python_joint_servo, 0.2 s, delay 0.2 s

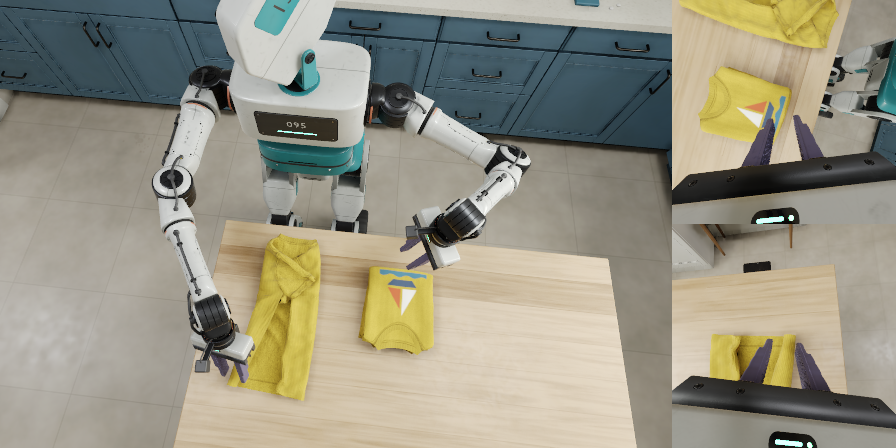R joints 95 4 -99 37 91 -69 47, 718 -85 60, 37 5 -93, -18 -97 -13, 43. L joints 74 67 -48 106 104 -108 -22, 405 310 150, 1 -26 -97, -90 -42 11, 35. Torso joints 315. Base. Camera 771 170 1155, -40 -5 -92, -11 99 0
right.servo_j([1.660, 0.072, -1.735, 0.652, 1.583, -1.199, 0.812])
right.gripper.move(0.043)
left.servo_j([1.300, 1.175, -0.833, 1.857, 1.824, -1.893, -0.385])
left.gripper.move(0.035)
torso.move(0.315)
base.move(0.000, 0.000, 0.000)

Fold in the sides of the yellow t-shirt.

right.servo_j([1.657, 0.080, -1.740, 0.663, 1.568, -1.178, 0.808])
right.gripper.move(0.040)
